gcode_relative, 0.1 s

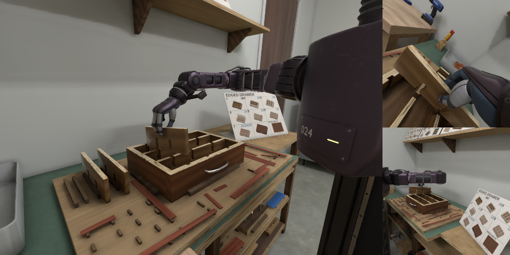R 428 -250 169, 11 10 -99, 77 62 14, 7, tips 12 28 105, 21 49 105, 6 48 105, -9 36 47, -18 35 43. Base. Camera 372 288 322, -6 -97 -25, -100 6 0

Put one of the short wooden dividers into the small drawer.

G91 G1 X-0.7 Y0.3 Z-0.9 A-1.3 B-0.9 C0.0 S0.0
